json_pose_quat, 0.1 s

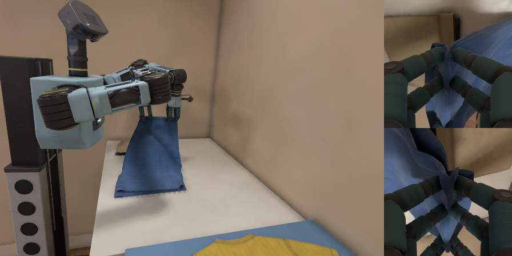R 292 228 234, 17 29 -94, -7 96 29, 4, tips 18 -10 128, 19 9 129, -19 8 128, -19 -7 128. L 414 234 231, -3 28 -96, 7 -96 -28, 3, tips 18 10 128, 19 -9 129, -19 -9 129, -19 9 129. Base. Camera 304 -890 492, 18 95 -26, 98 -17 7
{"right": {"position": [0.292, 0.228, 0.234], "rotation": [0.089, -0.020, 0.985, 0.147], "gripper": 0.004, "thumb": [0.018, -0.010, 0.128], "index": [0.019, 0.009, 0.129], "middle": [-0.019, 0.008, 0.128], "ring": [-0.019, -0.007, 0.128]}, "left": {"position": [0.414, 0.234, 0.231], "rotation": [0.143, -0.989, -0.039, 0.011], "gripper": 0.003, "thumb": [0.018, 0.010, 0.128], "index": [0.019, -0.009, 0.129], "middle": [-0.019, -0.009, 0.129], "ring": [-0.019, 0.009, 0.129]}, "base": [0.000, 0.000, 0.000]}

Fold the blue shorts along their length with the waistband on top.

{"right": {"position": [0.291, 0.244, 0.247], "rotation": [0.090, -0.018, 0.982, 0.164], "gripper": 0.000, "thumb": [0.018, 0.006, 0.120], "index": [0.019, -0.016, 0.113], "middle": [-0.019, -0.017, 0.113], "ring": [-0.019, 0.018, 0.112]}, "left": {"position": [0.413, 0.251, 0.243], "rotation": [0.160, -0.986, -0.038, 0.014], "gripper": 0.000, "thumb": [0.018, -0.006, 0.120], "index": [0.019, 0.017, 0.112], "middle": [-0.019, 0.017, 0.112], "ring": [-0.019, -0.018, 0.112]}}
